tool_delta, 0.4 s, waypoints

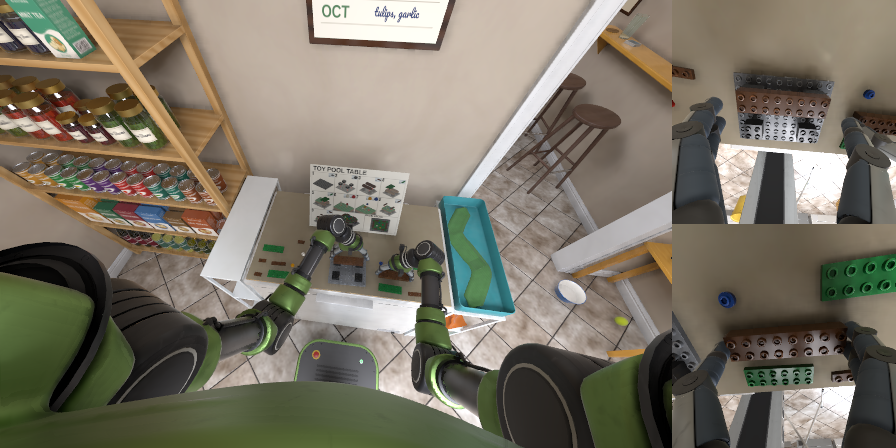R 244 913 332, 0 100 0, 99 0 -14, 122, tips 0 -68 146, 12 71 147, -12 71 146. L 55 848 386, 0 100 0, 99 0 -10, 126, tips 0 75 146, 12 -74 146, -12 -74 147. Base. Camera 946, 0 84 54, 100 0 0

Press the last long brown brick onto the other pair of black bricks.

R494460470500500500486t500534504i500473505m500471505 L482422490500500450467t500480500i500522500m500520500 B499500500
